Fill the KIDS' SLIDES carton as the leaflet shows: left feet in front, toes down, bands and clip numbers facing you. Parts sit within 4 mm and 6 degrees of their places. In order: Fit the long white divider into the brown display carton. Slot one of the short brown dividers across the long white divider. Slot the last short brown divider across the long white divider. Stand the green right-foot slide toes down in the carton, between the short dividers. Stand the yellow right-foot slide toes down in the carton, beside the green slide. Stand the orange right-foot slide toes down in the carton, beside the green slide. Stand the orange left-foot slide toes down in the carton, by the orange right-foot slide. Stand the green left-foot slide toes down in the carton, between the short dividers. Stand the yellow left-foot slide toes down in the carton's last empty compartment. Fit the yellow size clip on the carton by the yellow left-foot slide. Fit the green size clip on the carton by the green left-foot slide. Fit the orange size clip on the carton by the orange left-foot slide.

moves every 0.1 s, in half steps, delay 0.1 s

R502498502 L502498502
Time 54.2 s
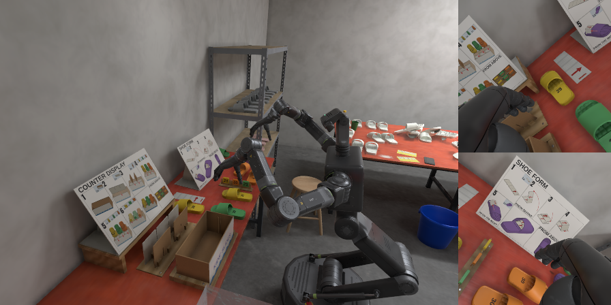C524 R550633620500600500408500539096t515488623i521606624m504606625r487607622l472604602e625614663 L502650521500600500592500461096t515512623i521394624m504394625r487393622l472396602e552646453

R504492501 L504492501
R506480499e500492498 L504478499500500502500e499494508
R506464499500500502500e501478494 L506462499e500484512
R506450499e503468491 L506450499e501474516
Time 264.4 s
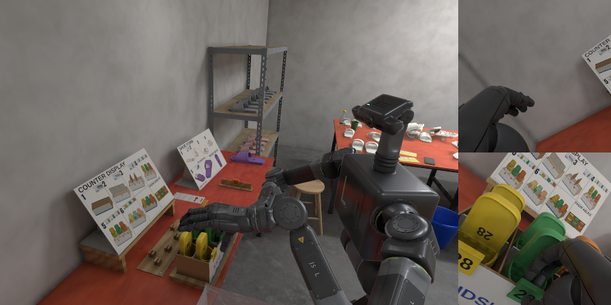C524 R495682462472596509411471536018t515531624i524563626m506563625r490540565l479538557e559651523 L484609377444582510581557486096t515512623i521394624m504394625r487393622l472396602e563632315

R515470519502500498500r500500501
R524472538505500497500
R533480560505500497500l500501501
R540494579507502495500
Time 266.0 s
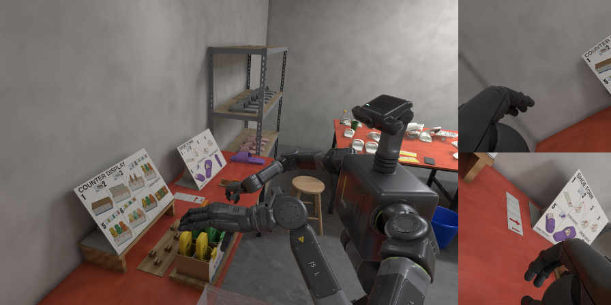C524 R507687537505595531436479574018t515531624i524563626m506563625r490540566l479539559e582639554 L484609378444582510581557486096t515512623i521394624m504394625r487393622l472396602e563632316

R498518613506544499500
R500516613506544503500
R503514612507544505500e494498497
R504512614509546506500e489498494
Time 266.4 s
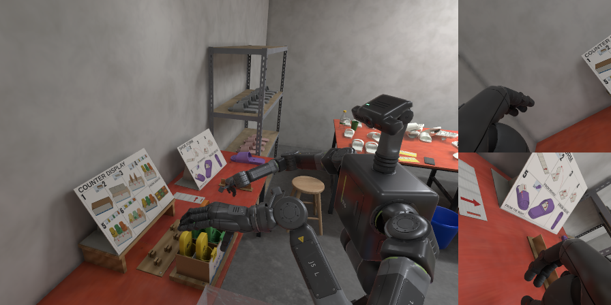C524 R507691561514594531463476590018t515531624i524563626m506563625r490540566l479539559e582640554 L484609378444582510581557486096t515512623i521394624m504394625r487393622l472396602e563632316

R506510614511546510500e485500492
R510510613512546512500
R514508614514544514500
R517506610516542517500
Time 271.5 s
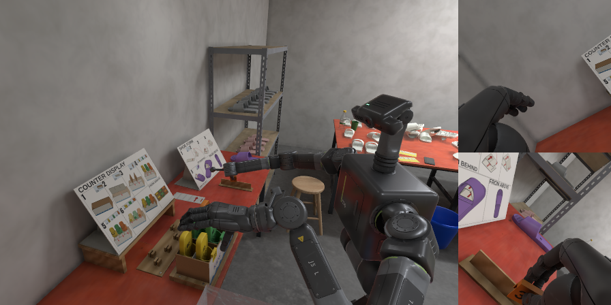C524 R507686590512592538503461592006t514535625i523555626m506556625r490541557l479541552e579638553 L484609378444582510581557486096t515512623i521394624m504394625r487393622l472396602e563632316

R479486389489458492500e514490512
R483486390489456494500r499501499l500501499
R487482391490456496500
R492482387492456497500
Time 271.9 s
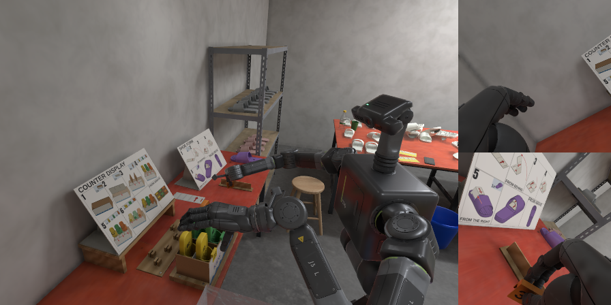C524 R503684567505594534473468591006t514535625i523555626m506556625r490542556l478542551e582637555 L484609378444582510581557486096t515512623i521394624m504394625r487393622l472396602e563632316

R495480390492458499500
R497480388492458499500
R501478389494460501500e496496499
R505478389496462501500e492496497
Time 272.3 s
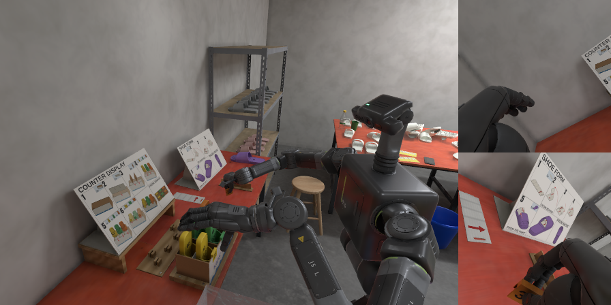C524 R502680543496595530447472580006t514535625i523555626m506556625r490542556l478542551e582637555 L484609378444582510581557486096t515512623i521394624m504394625r487393622l472396602e563632316

R507476390495462503500e491498494
R511478390493462503500
R514478389493462503500
R516480389493462503500
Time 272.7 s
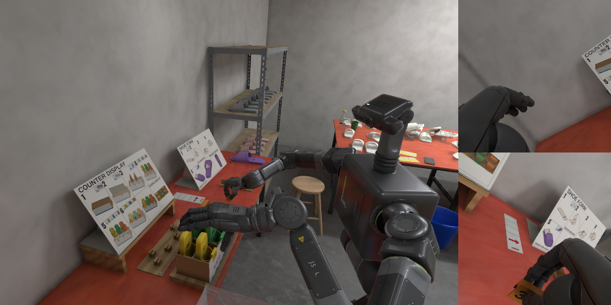C524 R503676520486596525428473564006t514535625i523555626m506556625r490542556l478542551e580638553 L484609378444582510581557486096t515512623i521394624m504394625r487393622l472396602e563632315

R518482389493464503500e478508482
R519484392493466505500e475508480
R521484394493466505500e475510478
R517488405493468505500e477512476
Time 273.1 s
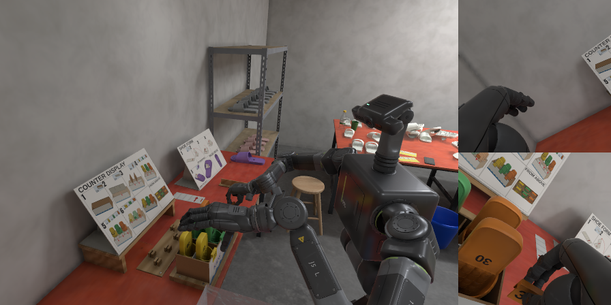C524 R507673497478596516415473545006t514535625i523555626m506556625r490542556l478542551e575640549 L484609377444582510581557486096t515512623i521394624m504394625r487393622l472396602e563632316

R511492421495474503500e479510478
R501500445496480501500i500495498m500497499r500501500
R493504468496488501500
R488510488498494502500
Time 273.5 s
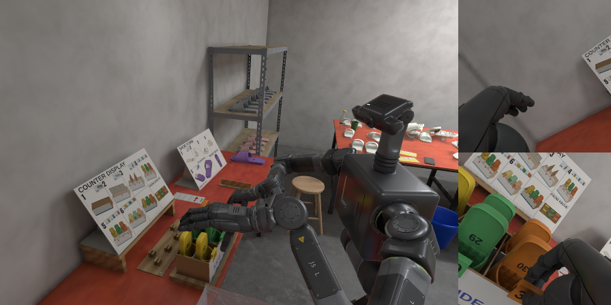C524 R507672485474596510409473532006t514535625i524555626m507557625r490543556l478542551e572642545 L484609377444582510581557486096t515512623i521394624m504394625r487393622l472396602e563632316

R486508500
R489506504
hold
hold
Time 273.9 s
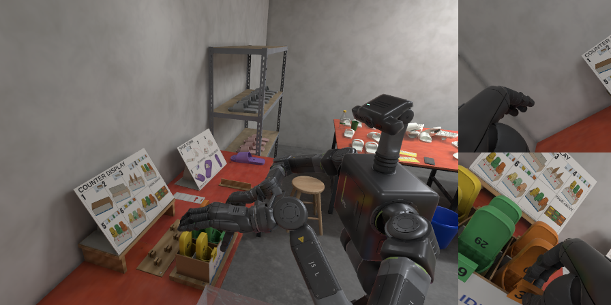C524 R504674484474596509409472532006t514535625i524555626m507557625r490543556l478542551e572642545 L484609377444582510581557486096t515512623i521394624m504394625r487393622l472396602e563632316

hold
hold
hold
R504498503
hold
R502498502
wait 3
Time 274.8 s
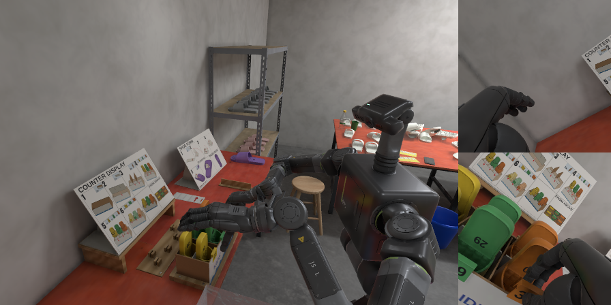C524 R504674485474596509409472532006t514535625i524555626m507557625r490543556l478542551e572642545 L484609377444582510581557486096t515512623i521394624m504394625r487393622l472396602e563632315

R500504500498502500500
R498512500498506500500
R494514499498508498500t503513496m499496498
R494514499498506498500
R496514501
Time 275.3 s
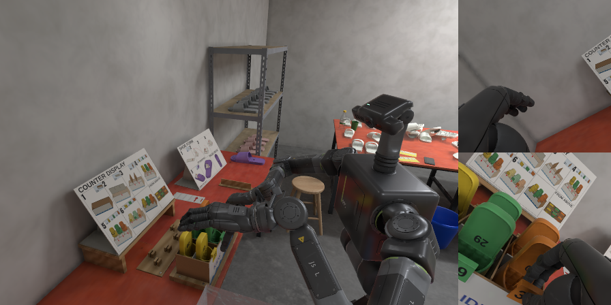C524 R503676485475596509410474536006t515535625i524555626m506557625r490543556l478542551e571644543 L484609377444582510581557486096t515512623i521394624m504394625r487393622l472396602e563632316

R498516502
R500516502
R502518500
R502518500
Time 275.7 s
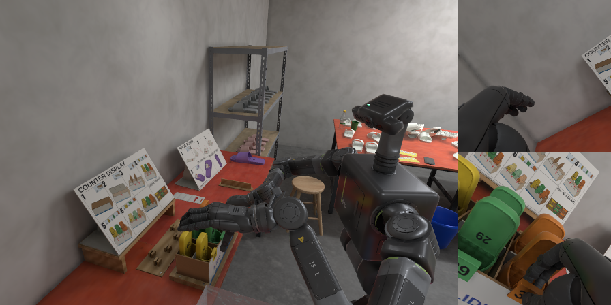C524 R503680485475597509410474536005t515535625i525555626m506557625r490543556l478542551e572646543 L484609377444582510581557486096t515512623i521394624m504394625r487393622l472396602e563632316

R502514500
R502506500
hold
hold
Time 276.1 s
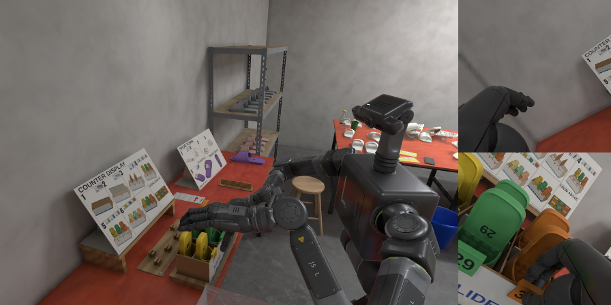C524 R503683485475597509411474536005t515535625i525555626m506557625r490543556l478542551e572647543 L484609377444582510581557486096t515512623i521394624m504394625r487393622l472396602e563632316

R502500500t501507498i499497499m500498499
Rt500499500i500499500m500499500
Ri500501500m500501500
R502498500t500498500i500502500m500502500
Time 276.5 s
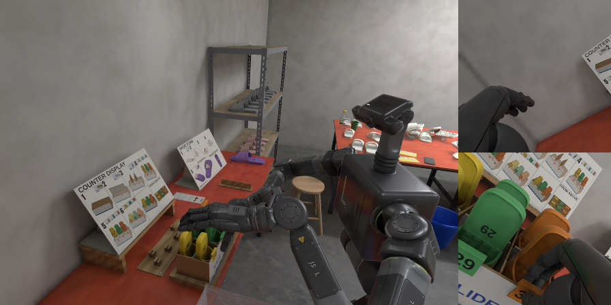C524 R503683484475597509411474536008t515534625i525556626m506557625r490543556l478542551e572647543 L484609377444582510581557486096t515512623i521394624m504394625r487393622l472396602e563632316

R502496500t500498500i500503500m500503500
R502492500t500497500i500503500m500503500
R504486501t500493500i500509500m500508500r500498503l501498502
R508478501t501489500i499513500m500513500r500497504l500499502e493488503
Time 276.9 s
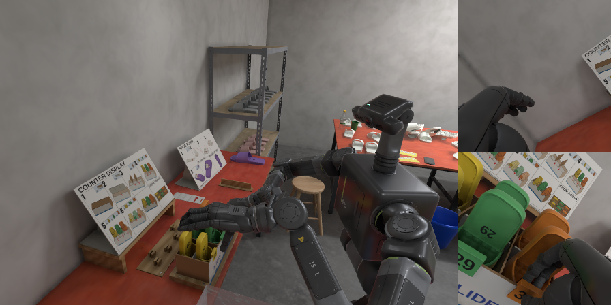C524 R503682484475597509410474536015t514530625i525560626m506562625r490543556l478542551e572646543 L484609377444582510581557486096t515512623i521394624m504394625r487393622l472396602e563632316

R514466498t501485499i499515499m500517500r500498506l501498505e491484503
R525456494t500483499i499518499m500518500l500499503e492486501
R538444488t500482500i500518500m500518500r500500503l501498504e490486498
R551438484t500482500i500519500m500518500r500500502l501499503e486486496
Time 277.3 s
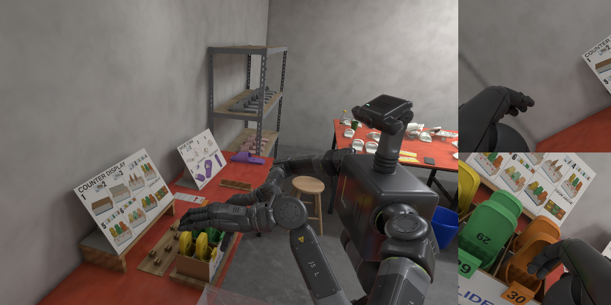C524 R508673483475596509411474536055t515512624i524581625m506583625r490540562l478539556e571643543 L484609377444582510581557486096t515512623i521394624m504394625r487393622l472396602e563632316

R558436481t500482500i500518500m500518500r500500502e483486491
R560440481t500482499i500516500m500518500r500500502l500500502e482488487
R551454484t500487498i500512499r500500502e482490487
R536468488r500500502e481486489
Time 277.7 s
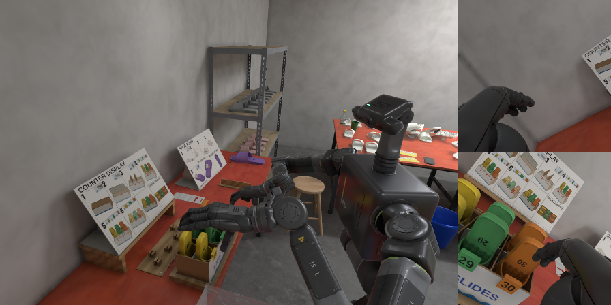C524 R519662479475596509411474536096t515490624i524603625m506605626r490540565l479539559e567641542 L484609377444582510581557486096t515512623i521394624m504394625r487393622l472396602e563632316

R519482495i500503499l500500501e489488494
R508492499
hold
hold
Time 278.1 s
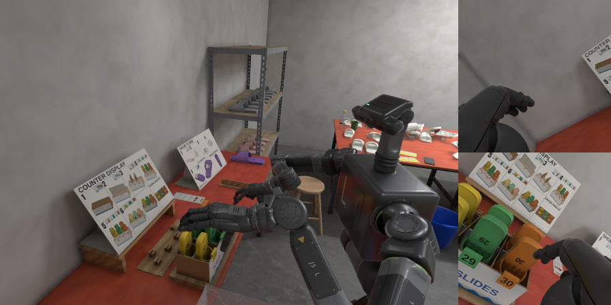C524 R521660478475596509411474536096t515488623i524604625m506606626r490540566l478539560e566639541 L484609377444582510581557486096t515512623i521394624m504394625r487393622l472396602e563632316

hold
hold
hold
hold
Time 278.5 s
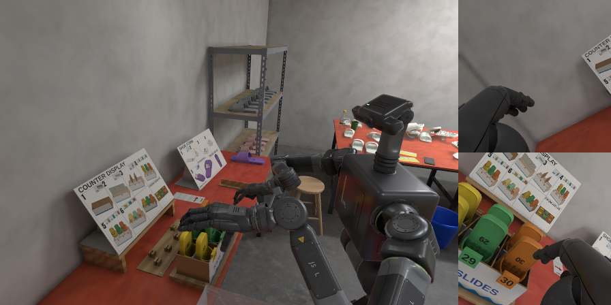C524 R521660478475597509411474536096t515488623i524604625m506606626r490540566l478539560e566639541 L484609377444582510581557486096t515512623i521394624m504394625r487393622l472396602e563632316

hold
hold
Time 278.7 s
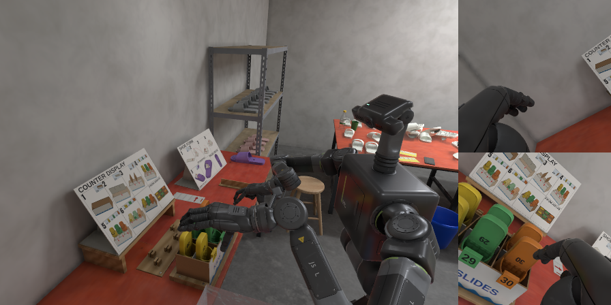C524 R521660478475597509410474536096t515488623i524604625m506606626r490540566l478539560e566639541 L484609377444582510581557486096t515512623i521394624m504394625r487393622l472396602e563632315

hold
hold
hold
hold
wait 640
done
